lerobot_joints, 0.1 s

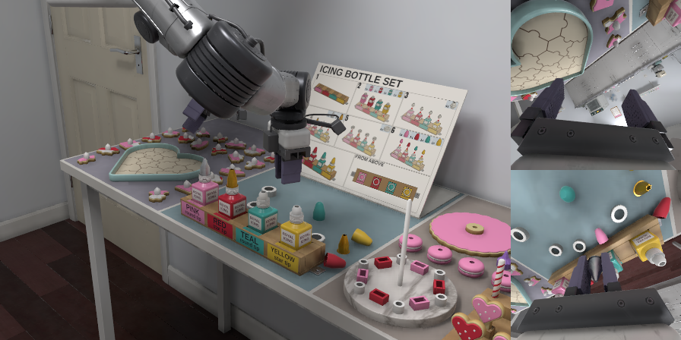R joints 50 39 -93 111 -131 76 -125, 365 -148 134, 1 0 -100, 40 -92 1, 20. L joints -21 45 -30 122 75 -80 34, 114 180 140, -50 -59 -64, 19 -79 59, 94. Torso joints 691. Base. Camera 363 -1196 570, -6 92 -38, 100 6 0
{"right_j1.pos": 49.5, "right_j2.pos": 39.0, "right_j3.pos": -93.4, "right_j4.pos": 110.7, "right_j5.pos": -131.2, "right_j6.pos": 75.9, "right_j7.pos": -125.4, "right_grip.pos": 22, "left_j1.pos": -21.3, "left_j2.pos": 45.4, "left_j3.pos": -30.3, "left_j4.pos": 122.0, "left_j5.pos": 74.9, "left_j6.pos": -79.7, "left_j7.pos": 33.7, "left_grip.pos": 100, "t1.pos": 691.3, "forward.pos": 0.0, "left.pos": 0.0, "turn_left.pos": 0.0}

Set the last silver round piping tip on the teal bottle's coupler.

{"right_j1.pos": 48.2, "right_j2.pos": 45.5, "right_j3.pos": -94.5, "right_j4.pos": 117.6, "right_j5.pos": -133.3, "right_j6.pos": 75.4, "right_j7.pos": -124.3, "right_grip.pos": 16, "left_j1.pos": -21.3, "left_j2.pos": 45.5, "left_j3.pos": -30.3, "left_j4.pos": 122.0, "left_j5.pos": 74.9, "left_j6.pos": -79.7, "left_j7.pos": 33.7, "left_grip.pos": 100, "t1.pos": 691.3, "forward.pos": -0.1, "left.pos": 0.1, "turn_left.pos": 0.0}
